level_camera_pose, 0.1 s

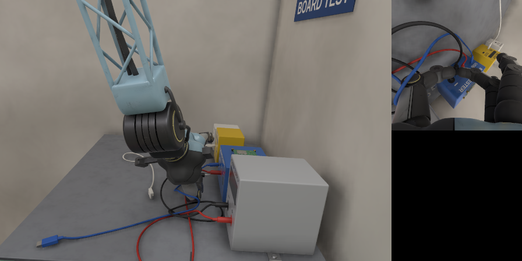R 30 317 677, 32 62 72, -6 -74 67, 3, tips 0 -15 158, 30 94 177, 0 11 161, -30 95 176. Camera 378, 2 29 96, 100 -7 0
R508579419532562572494426567003t500500500i500500500m500500500r500500500

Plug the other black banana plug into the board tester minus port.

R510581419535561571499424565000t500512493m500481489r500501500
